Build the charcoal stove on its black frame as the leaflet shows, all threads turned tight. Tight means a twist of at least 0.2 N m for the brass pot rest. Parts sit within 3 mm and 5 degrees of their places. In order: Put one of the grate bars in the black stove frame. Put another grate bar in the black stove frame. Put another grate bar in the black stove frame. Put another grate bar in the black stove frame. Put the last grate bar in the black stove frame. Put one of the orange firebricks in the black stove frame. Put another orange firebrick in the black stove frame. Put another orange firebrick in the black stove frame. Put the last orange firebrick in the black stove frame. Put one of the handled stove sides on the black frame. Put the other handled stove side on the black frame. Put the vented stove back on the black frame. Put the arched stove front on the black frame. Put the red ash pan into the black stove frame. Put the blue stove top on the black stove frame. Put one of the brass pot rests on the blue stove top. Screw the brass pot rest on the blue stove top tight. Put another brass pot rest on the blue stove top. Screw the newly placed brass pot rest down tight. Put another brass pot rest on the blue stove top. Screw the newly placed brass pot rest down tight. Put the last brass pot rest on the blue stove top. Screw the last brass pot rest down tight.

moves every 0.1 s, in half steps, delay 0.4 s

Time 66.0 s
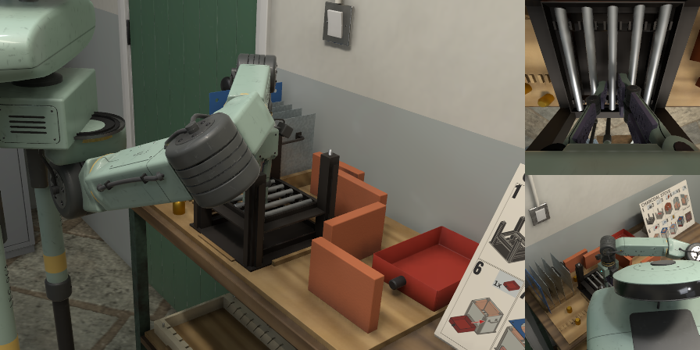C523 R500623517500600500560500420017e487569427

R523462514500478500500
R532482522500470500500
R538496526500466500500
R542500527500464500500
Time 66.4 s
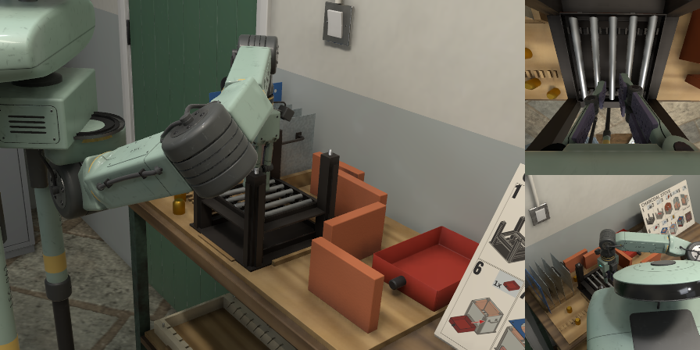C523 R501613517500600500561500421024e486566428

R540498527500464500500
R540496529500464498500
R540494529500464498500
R540490527500464498500
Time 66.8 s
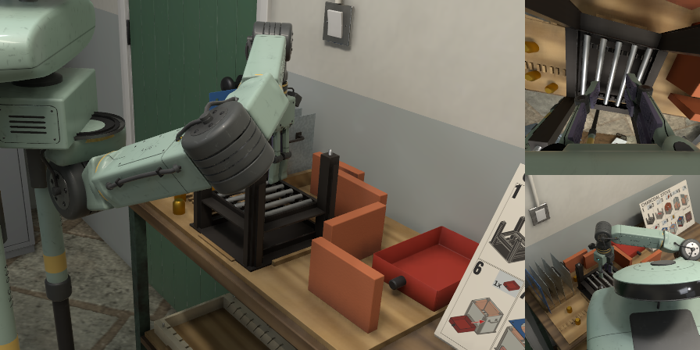C523 R508609522500600500577500436042e492567434

R542488525500462498500
R544490523500462498500
R545494519500462500500
R547496515500462500500
